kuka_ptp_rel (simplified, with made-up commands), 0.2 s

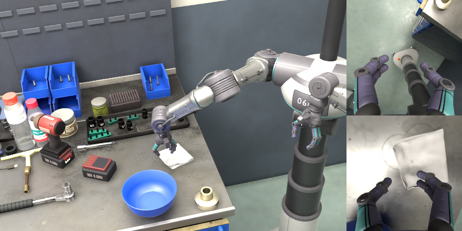R joints 103 5 -51 75 -131 54 -24, 323 -412 52, -15 -12 -98, -81 59 6, 35, tips 0 -24 96, 8 23 97, -8 23 97. L joints 100 26 107 125 96 97 -11, 260 30 232, 23 -13 -97, -35 -94 5, 45, tips 0 29 96, 8 -27 97, -8 -28 97. Torso joints 415. Camera 1176 256 985, -66 -48 -58, -55 83 -7

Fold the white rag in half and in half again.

R: PTP_REL {A1 -3.29, A2 -1.06, A3 -0.95, A4 -2.75, A5 -2.53, A6 -0.27, A7 -1.04}
R: GRIP(35.8)
L: GRIP(45.4)
